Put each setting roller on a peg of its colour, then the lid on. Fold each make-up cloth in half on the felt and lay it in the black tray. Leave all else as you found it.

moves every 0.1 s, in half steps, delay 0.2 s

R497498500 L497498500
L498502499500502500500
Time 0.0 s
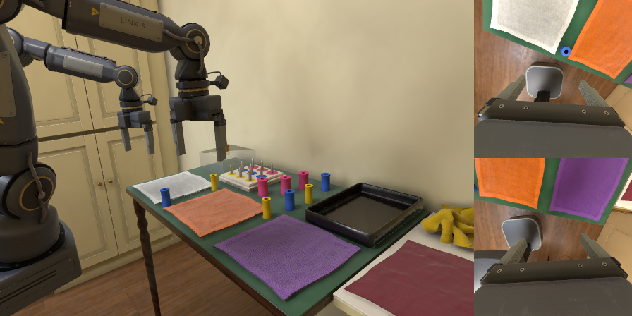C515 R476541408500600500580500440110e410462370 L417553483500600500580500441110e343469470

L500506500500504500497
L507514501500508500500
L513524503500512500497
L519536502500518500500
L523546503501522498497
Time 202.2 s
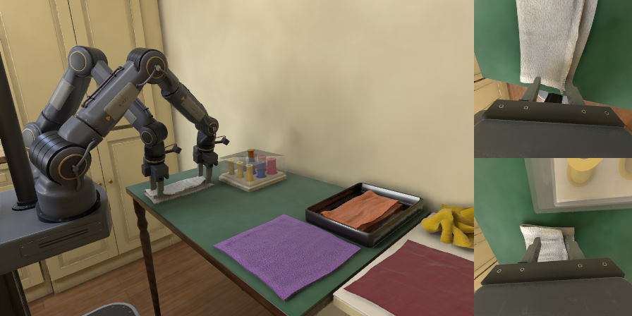C515 R461597532486597519558524422050e435487474 L420597502486597519559523422049e380479504

R500506500489500491500 L500504497489500491500
R500508497489500491500 L501506496491500493500
R502506494491498493500 L502506494491500493500
R506504489492500494500 L506504489492500494500
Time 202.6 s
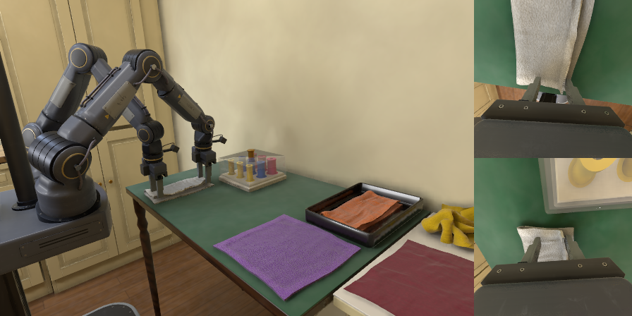C515 R461597532493599510559513421050e430487479 L420597501493599510560512421049e378477508

R509502482495500496500 L511502483494500495500
R513500477497500498500 L515502478
R518500474 L517500475
R517500475 L516500474
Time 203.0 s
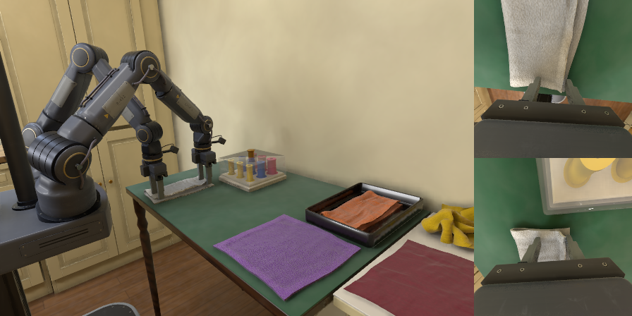C515 R462599530497600505560506420050e428488481 L422599499497600505560505420049e378477510

R517500475 L516500474498500499500
R516496477498500499500 L514498476
R515488478498500496500 L515488478500500497500
R511478480499500494500 L512478482499500494500
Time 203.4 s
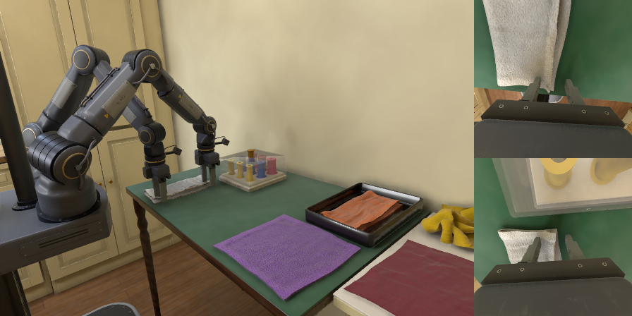C515 R466599525497600504560505420050e430487479 L426599494498600504560504420049e380479508

R506468487499500494500 L507466488501500493500
R500462497501500493500 L500462497501500493500
R488466511501500493500 L490466513501500493500
R477476525502500491496 L481476531502500491496
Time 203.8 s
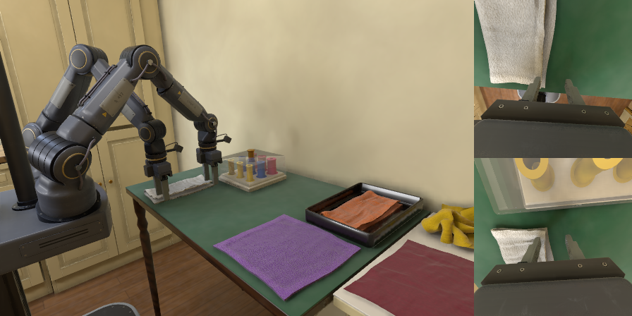C515 R469594521501600503560502420050e428483475 L429594490501600504560502420049e377477506

R468488541503500493500 L471488546503500493500
R460494550503500493493 L462494557504500495493
R455498556504500495500 L457498563504500495500
R451500558504500495500 L456500568505500494500
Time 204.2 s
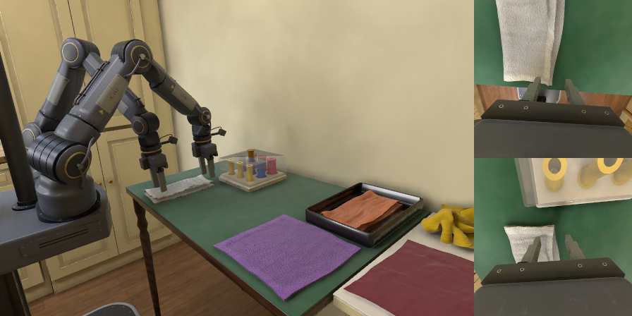C515 R465590526506600505560501420050e423481477 L425590496506600505560500420045e372473508

R455498553504500495500 L459500562504500495500
R458498549504500495495 L462500554504500495496
R468500541504500495500 L469500545504500495500
R473504530504500495500 L477502535504500495500
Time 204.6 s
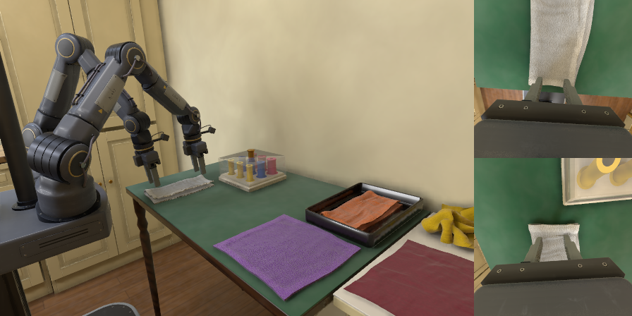C515 R456590537509599507560500420043e417482483 L417590509510599507560500420042e366468514

R484510520 L484510526
R487518513 L489520517
R492520507 L494520508
R497514500 L497514500
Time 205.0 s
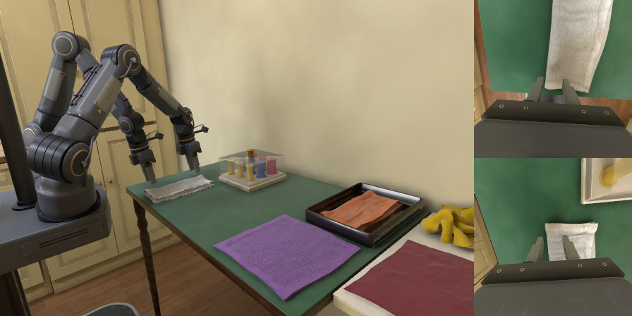C515 R450591544512599509560500420038e412483487 L412591517513599509560500420038e363467516

R500506497
L500502497
hold
hold
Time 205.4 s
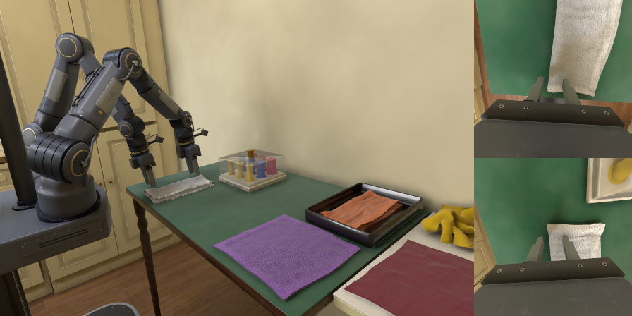C515 R450594545512599510560500420038e412485489 L411594518513599510560500420038e365468516

hold
hold
hold
L500498497
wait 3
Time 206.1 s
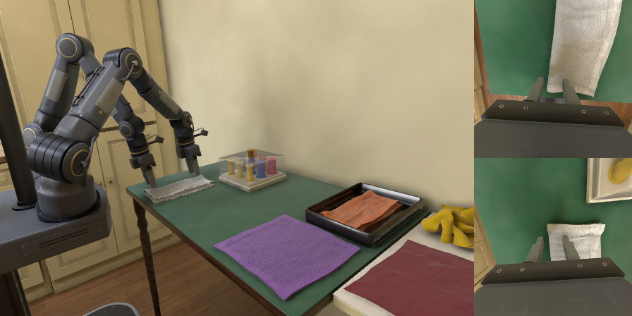C515 R450594545512599510560500420038e412485489 L412594518513599510560500420038e365468516

R500500497 L500502497
R502502494 L501504496
R505506491 L502508491
R505510491 L502510491
R503514493e497506507 L502514494
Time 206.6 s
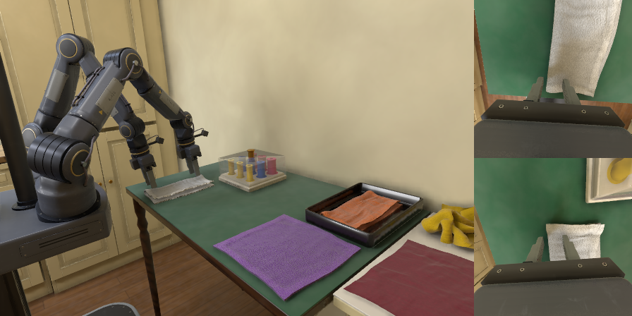C515 R450595545512599510560500420038e413485489 L412595517513599510560500420038e366468515

R501514496e497508510 L501516496
R498510499e499506507 L498512499
R498506499e503504502 L498506499
Re502504501
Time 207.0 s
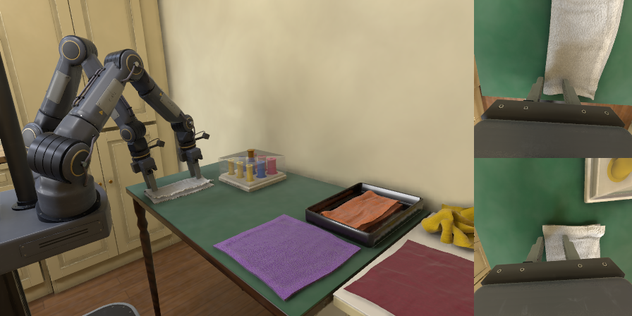C515 R451598544512599510560500420038e413486490 L412598516513599510560500420038e369470513

L498500499
hold
hold
R498500499 L500500500
R498504499 L500504500
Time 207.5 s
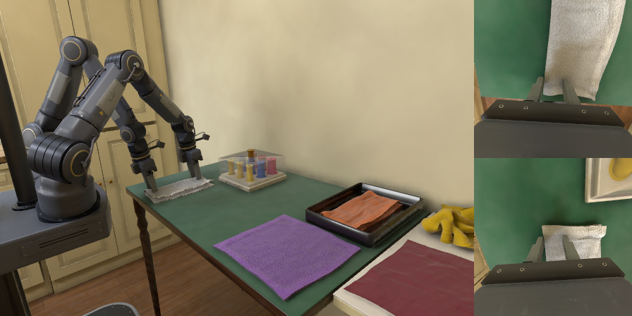C515 R451598543512599510560500420038e413486490 L412599516513599510560500420038e370471513

R498510499 L498508499
R500510500 L498508499
R499506502 L498506499
R500504500 L500504500
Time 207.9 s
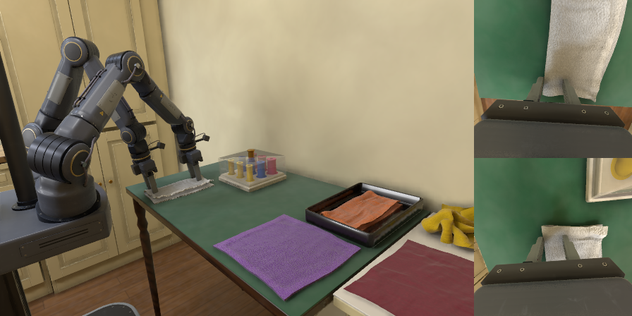C515 R451600543512599510560500420038e413487491 L413600516513599510560500420038e370471513

R500504500 L499504502
hold
R500502500501500498496 L498502499502500501495
L500502500
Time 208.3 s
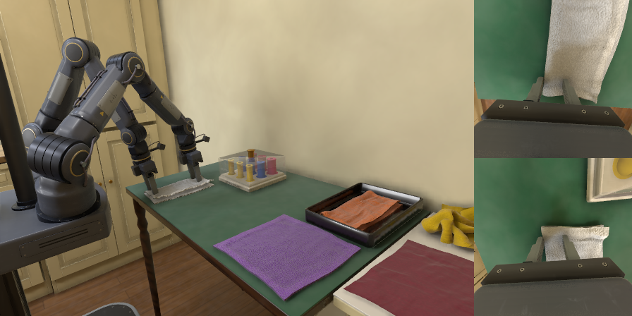C515 R451601544512599509560500420038e413488491 L413601516513599509560500420038e371472513

R500504500 L500504500
hold
L497502500500500500500
R497502500502500501497 L496502502
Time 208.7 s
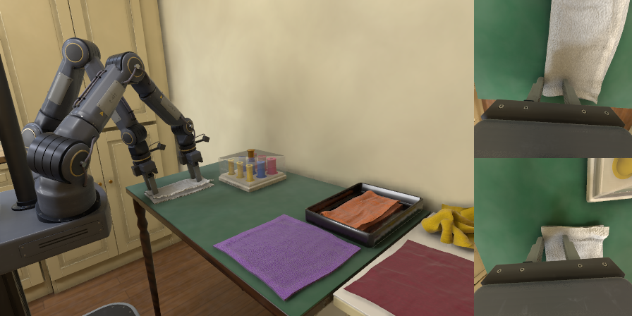C515 R451601543513599509560500420035e413488492 L413601516513599509560500420033e372472513

L496504502502500501497
R496504502
R496504502500498500497 L496502502502500501497
hold
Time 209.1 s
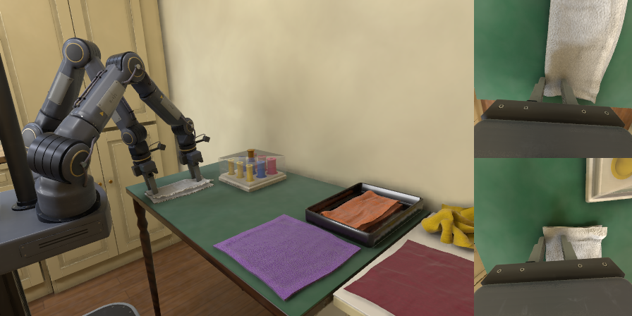C515 R452601543513599509560500420031e413488491 L413601516513599509560500420031e372472513

R497504500502500501495 L496504502502500501495
hold
R497504500500500500495 L496504502502500501495
hold
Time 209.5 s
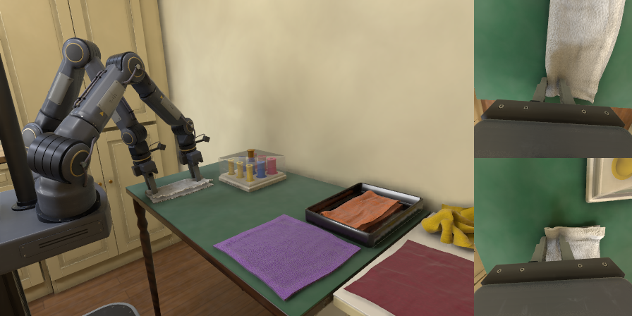C515 R452601543513599509560500420024e413488492 L413601516513599509560500420023e372472513

R496504502502500501497
hold
R496502502502500501497 L496504502502500501495
hold
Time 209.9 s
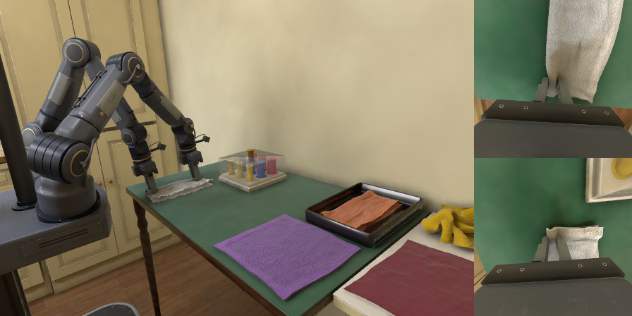C515 R452601543513599509560500420018e413488492 L413601516513599509560500420019e372472513

R498504503500500500495 L495504503502500501495
hold
R496504502503500500496 L495504503502500501496
hold
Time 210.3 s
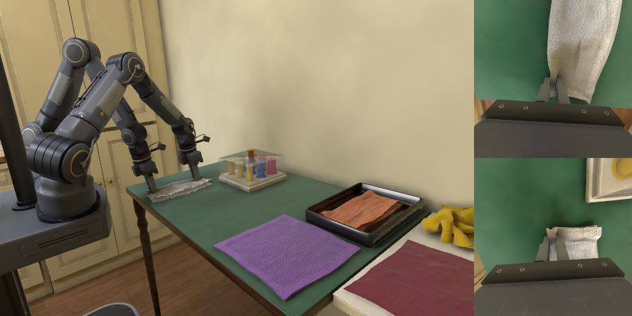C515 R452601543513599509560499420012e413488492 L413601516513599509560500420012e372472513

R497502500500500500497
R497504500
R499504502500498500497 L496504502502500501497
L496504502502500501497
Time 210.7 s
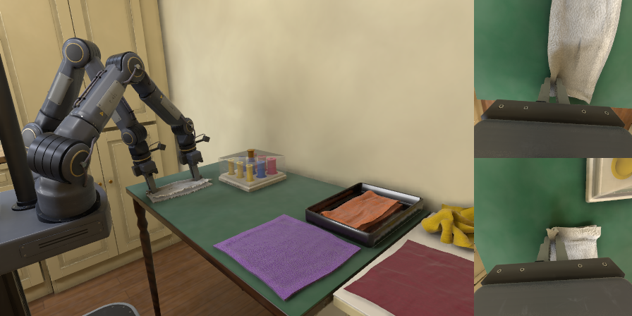C515 R451601543513599509560499420010e413488492 L413601516513599509560500420010e372472513

R499504502502500501497 L496504502502500501497
L496504502502500501497
L496504502502500501497
hold
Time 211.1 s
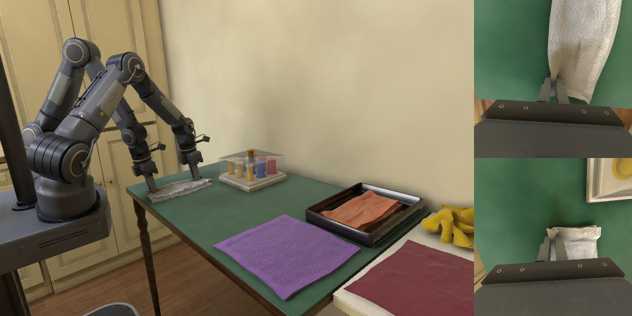C515 R451601543512599509560500420009e413488492 L413601516513599510560500420010e372472513

L496504502500500500497
L496504502500500500497
L496504502502500501497
L496504502502500501497
L496502502502500501497
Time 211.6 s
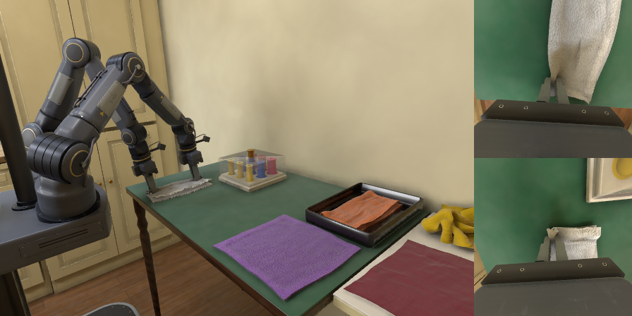C515 R451601543512599509560500420009e414488492 L413601516513599509560499420009e372472513

R497500500 L496500502
R497494500 L497494500502500501497
R500484500 L498484499
R502472497501500498497 L500472497502500501497
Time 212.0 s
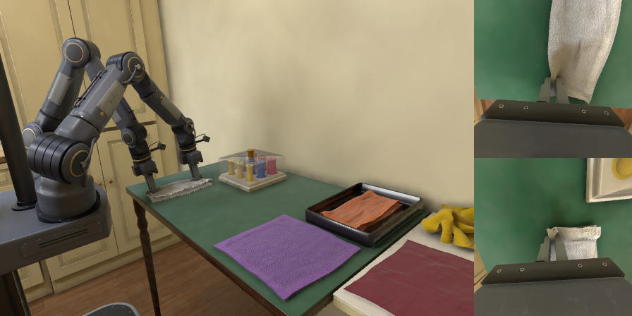C515 R451600543512599509560500420009e413488491 L413601516513599509560500420009e372472513

R502462494 L502462494
R502456491 L502456491499500502497
R505454491 L505456491
R507456488 L506456489
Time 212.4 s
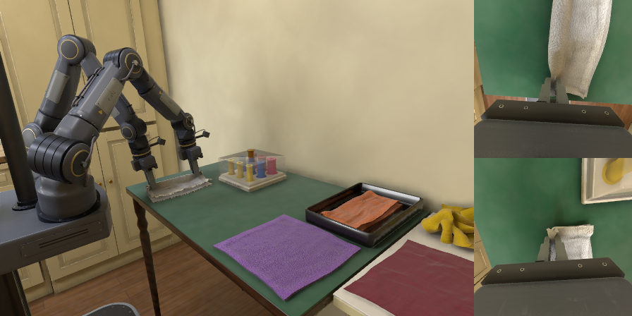C515 R452594543513599510560500420009e413485489 L413595516512599510560501420008e368470513

R508456486502500501500 L508456486498500499500
R511454483503500500500 L511452483497502498500
R512452482503498500500 L513452480495502496500
R513452480503498500500 L513452477494502495500
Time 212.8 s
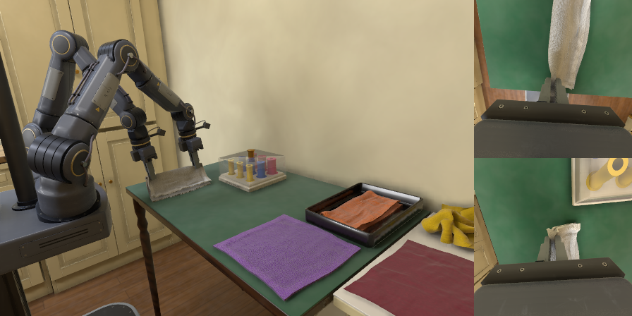C515 R454585540512599511560501420009e412480484 L415585513512599508560499420008e361466516

R516450477 L516452477494500495500
R516452474502500501500 L517452475494500495500
R517452475504500501500 L518452474494502495500
R518452471 L521452471494502495500
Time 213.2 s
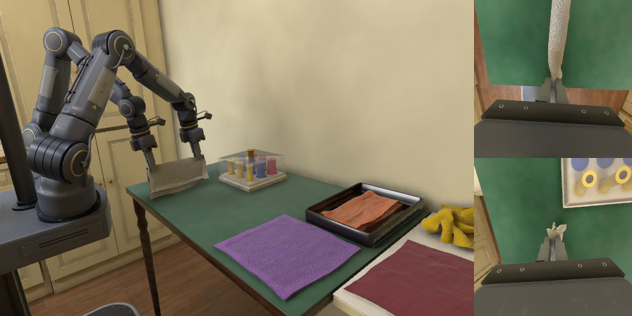C515 R457575536513598512561502421009e412474476 L419575509516599504559494420008e355463518

R522452469504498498500 L523454467494502495500
R526452464507498498500 L527454463492502494500
R527454463507500498500 L530454460491502493500
R526454462507500498500 L530454460491502493500
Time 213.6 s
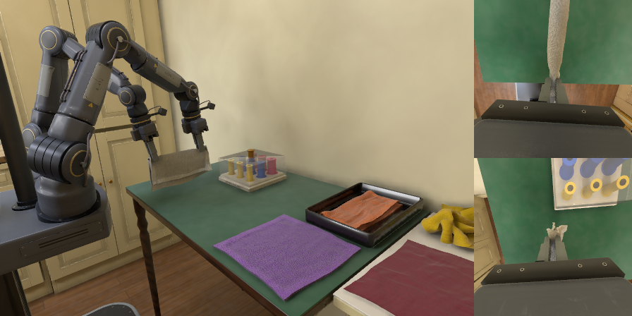C515 R461565530513598516561505421009e413470467 L424565502519598499558488419008e351462519

R523456465 L529458464492502494500
R522460469504500498500 L525462466494502495500
R520468475504500498500 L520470472495500496500
R513476480 L515476478495500496500
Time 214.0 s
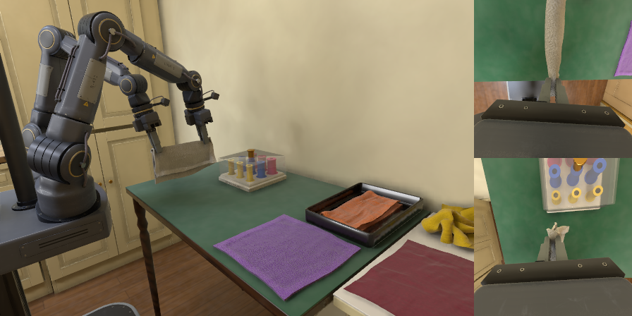C515 R467556522514597520562507422009e414466457 L430556494524597493556481420008e350461519

R508482486503500500500 L510484485
R505488491 L506488492
L501494496498500499500
hold
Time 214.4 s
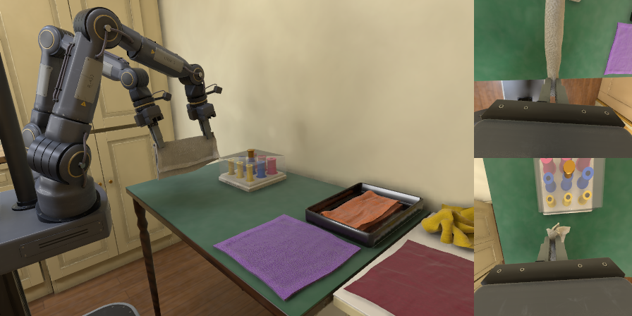C515 R470551519514596522562509422009e414465452 L433552490525596491556478420008e351462518

hold
R497498500
hold
R497498500 L496500502
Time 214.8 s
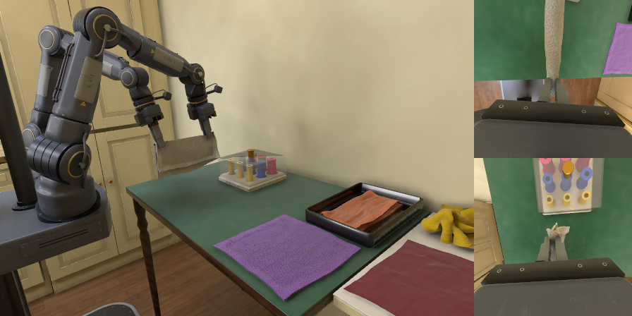C515 R470551518514597522562509422009e414464451 L434551490526596490556477420008e351462518

hold
hold
R497498500
hold
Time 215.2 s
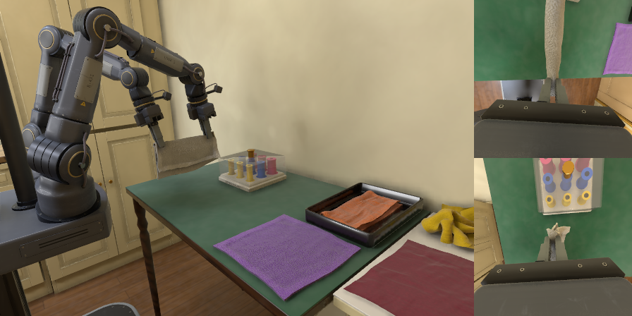C515 R470551518514597522562509422009e414464451 L433552490526596490556477420008e351462518

hold
hold
B500499500
B501494500
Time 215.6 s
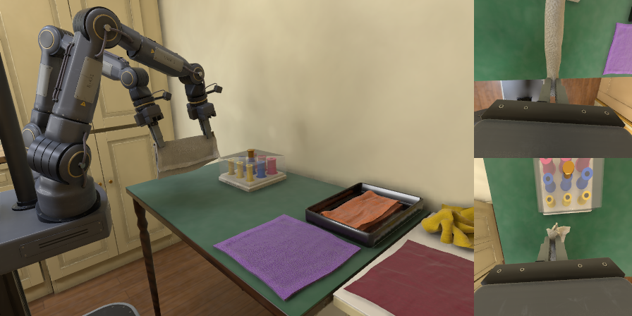C515 R470551518514597522562509422009e414464451 L433552490526596490556477420008e351462518

B502485500
B504475500
B505466500
B506458500
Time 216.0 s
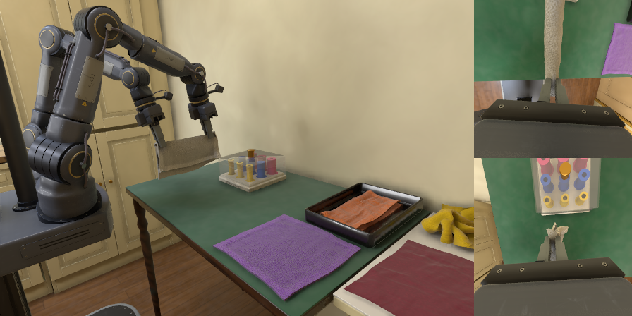C515 R473551516514597522562508422009e416464450 L436551488526596490556477420008e353462517

B507451500
B508445499
B509438499
B510435500
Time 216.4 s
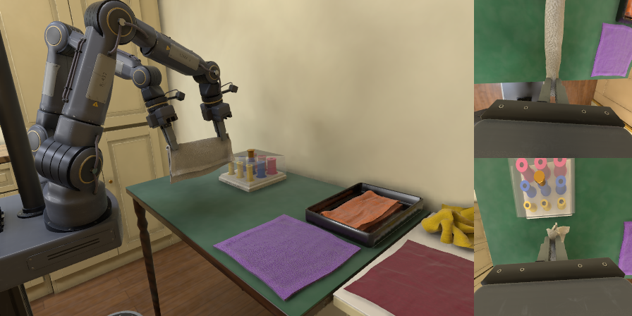C515 R486551503514597522561509422009e427464438 L449552475526596490556477420008e365462505

B510431500
B510430500
B511427499
B511429499
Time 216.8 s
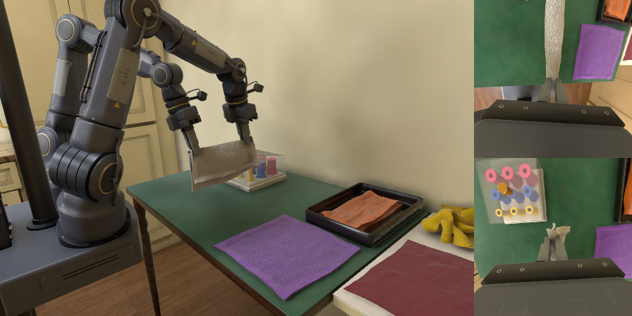C515 R506551483514597522561509422009e447464419 L469552455526596490556477420008e384462486

B510431499
B510433500
B509438500
B509443500
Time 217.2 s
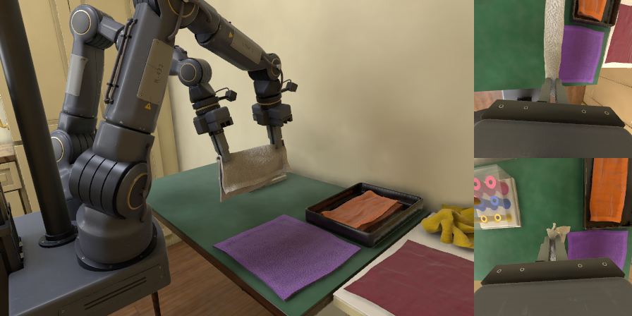C515 R528551461514597522561509421009e469464397 L491552433526596490556477420008e406462464

B508448500
B507454500
B505462500
B504472499
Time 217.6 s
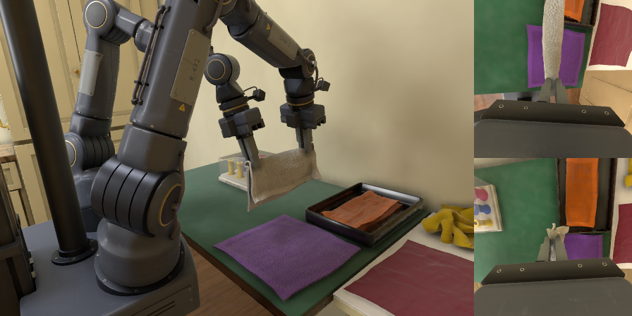C515 R545551445514597522561509421009e486464380 L508552417526596490556477420008e423462447

B503480500
B502489500
hold
hold
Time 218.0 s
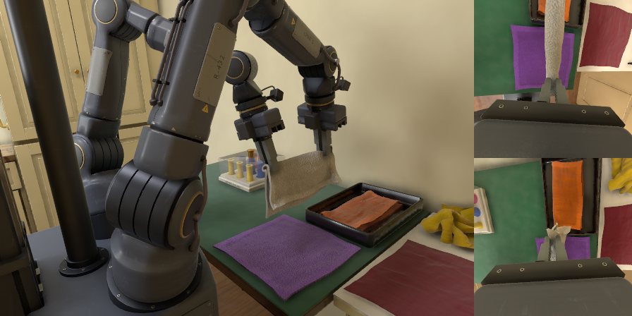C515 R553551436514597522561509421009e496464370 L516552408526596490556477420008e433461437

hold
hold
hold
hold
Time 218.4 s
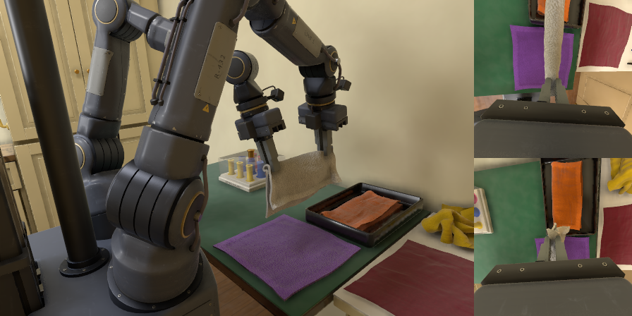C515 R553551436514597522561509421009e496464370 L516552408526596490555477420008e434462437

hold
hold
hold
hold
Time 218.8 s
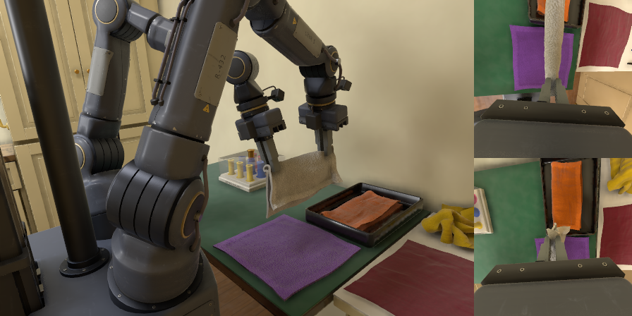C515 R553551436514597522561509421009e496464370 L516552408526596490555477420008e434462437

hold
hold
hold
hold
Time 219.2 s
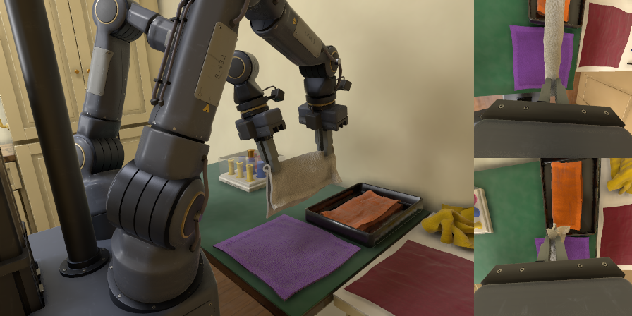C515 R553551436514597522561509421009e496464370 L516552408526596490555477420008e434462437

R500498500 L500498500
R504498501 L504500501
R510500503 L510500503498500499500
R516502505503500500500 L516500505
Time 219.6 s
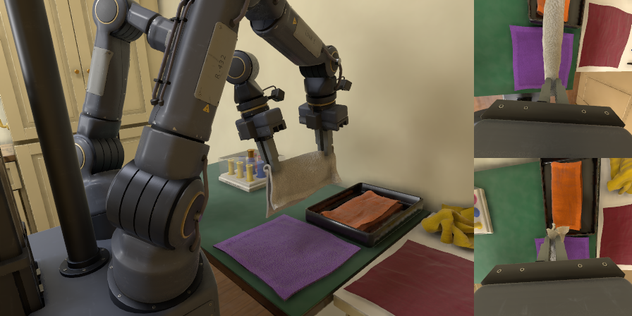C515 R553551436514597522561509421009e496464370 L516552408526596490555477420008e434462437

R522500507 L523500506497500498500
R528500507504498498500 L528502507498502496500
R535502510504498498500 L537502509497502495500
R542502511506498499500 L542502511495500493500
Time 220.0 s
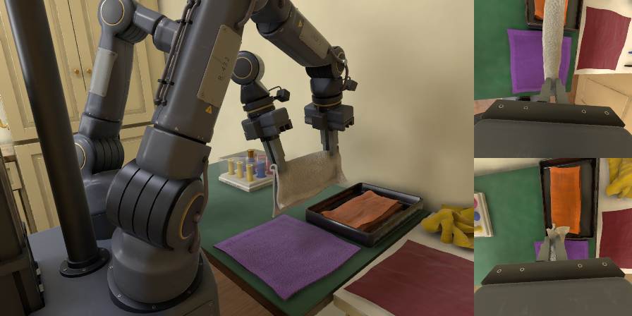C515 R558551437514596523561510422009e498466371 L521552410527596489555475420008e436463437

R550502512507500498500 L548502513494500495500
R556504514507500498500 L554502512494502495500
R559504516507498498500 L560504515495502493500
R560504515507498498500 L560504515495500493500
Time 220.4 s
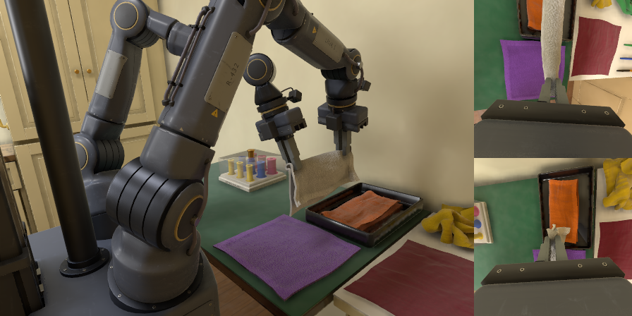C515 R568552440515595527562512422009e504469374 L530553412530594485554471421008e442465439

R558504513507498498500 L558502513493500492500
R556504514507498498500 L555502511493502492500
R550504512507498498500 L550504512495502493500
R542504511 L544504509495502496500
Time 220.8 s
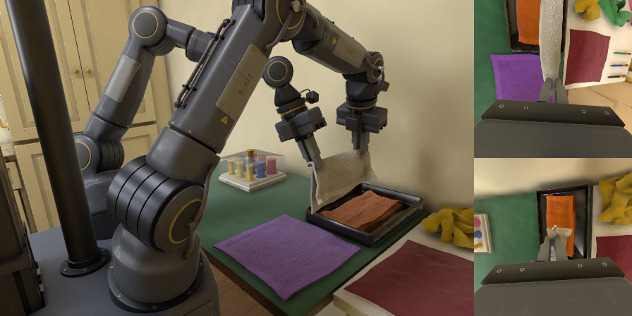C515 R581554443516594531563515424009e512475377 L544554415534592481552465422008e451470441

R541504507504500498500 L541504507
R539506506 L539506506
R539504506 L537506504
R537506504 L536506506
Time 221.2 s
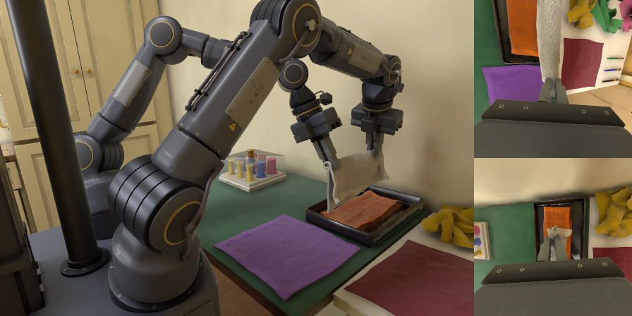C515 R592555445516592534564517425009e520483380 L554555417536591478550462422008e460477442

R539506503 L536506506
R539508503 L537506504
R537508502 L537506502500500497500
R537506502 L537508502
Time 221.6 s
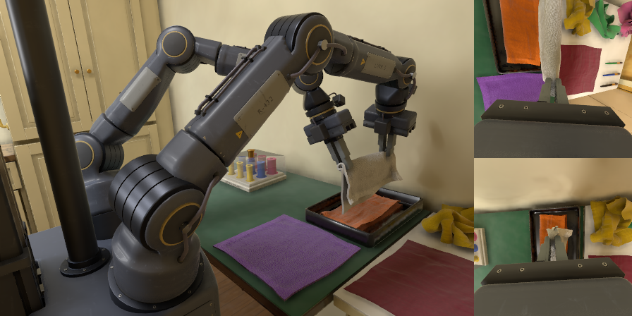C515 R599557446516592534564517425009e524488382 L562557418536591478550462422008e465482442

R537506502 L536508503
R536508503 L534508502
R530510504 L529508502
R524510502 L524510502
